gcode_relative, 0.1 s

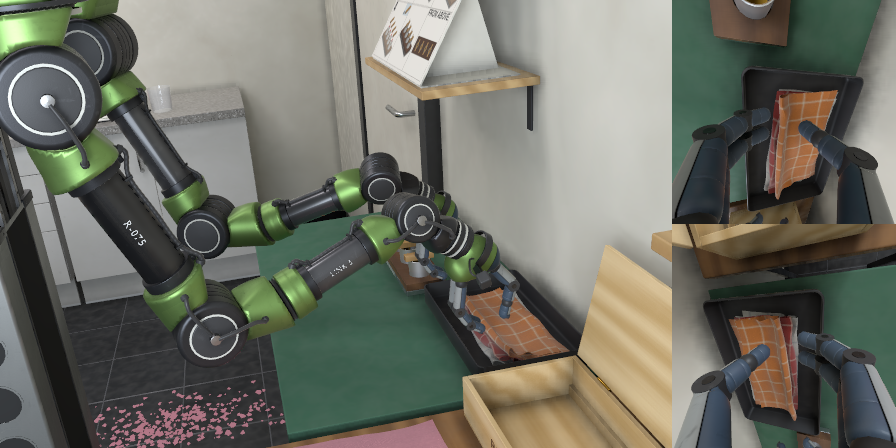R 667 -127 99, 26 0 -97, -97 3 -26, 30, tips 0 -24 145, 12 23 147, -12 23 146. L 672 80 99, 26 -1 -97, 97 0 26, 31, tips 0 25 145, 12 -23 147, -12 -23 146. Base. Camera 281 -1095 695, 14 92 -37, 98 -19 -10

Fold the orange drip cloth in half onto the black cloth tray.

T1 G91 G1 X-5.2 Y-0.2 Z2.2 A-0.2 B0.2 C0.0 S58.8
T1 M100 (thumb) 0.0 -8.4 0.0
T1 M100 (index) 0.0 8.4 0.0
T1 M100 (middle) 0.0 8.4 0.0
T2 G91 G1 X-4.8 Y0.2 Z2.1 A-0.1 B0.2 C0.0 S60.4
T2 M100 (thumb) 0.0 8.4 0.0
T2 M100 (index) 0.0 -8.4 0.0
T2 M100 (middle) 0.0 -8.4 0.0
